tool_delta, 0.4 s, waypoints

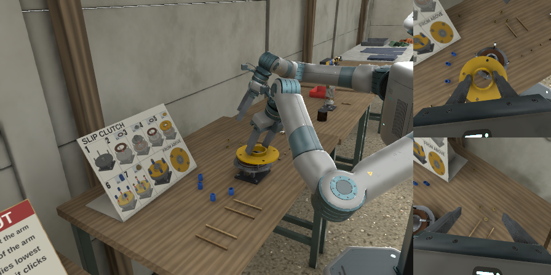R 127 457 1346, -48 88 6, 13 0 99, 122. L 154 470 997, -25 88 40, 85 0 53, 66. Base. Camera 628, -2 39 92, 100 5 0

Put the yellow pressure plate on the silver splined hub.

R500501500 L563542542502496501490 B500500500
